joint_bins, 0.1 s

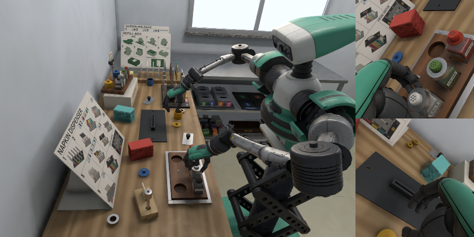R joints 87 85 -91 123 55 -53 50, 479 -317 111, 0 0 -100, 100 -1 0, 30, tips 15 24 124, 24 69 126, 6 69 125, -10 40 66, -22 39 59. L joints 114 53 -127 133 43 -49 72, 408 93 81, -1 2 -100, -88 47 1, 32, tips 15 -23 124, 24 -70 126, 7 -70 125, -10 -41 57, -21 -40 52. Torso joints 237. Base. Camera 587 791 751, -11 -84 -53, -99 8 7

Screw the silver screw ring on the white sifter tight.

128 128 128 128 128 128 128 81 128 128 128 128 128 128 128 128 128 128 128 128 128 128 128 138 127 117 121 158 151 81 45 128 128 128 128 128 128 128 128 128 128 127 128 128 127 127 128 128 128 128
